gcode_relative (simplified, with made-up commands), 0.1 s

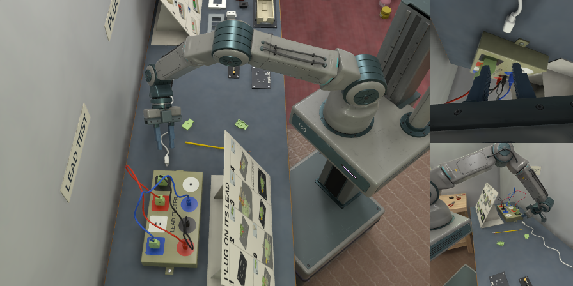R 536 -302 90, 39 64 -66, -92 28 -28, 31. Base. Camera 844 381 1238, -32 -44 -84, -80 60 -1

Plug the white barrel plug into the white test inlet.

G91 G1 X-0.3 Y-2.0 Z-6.0 A1.8 B2.5 C-2.4 S30.9
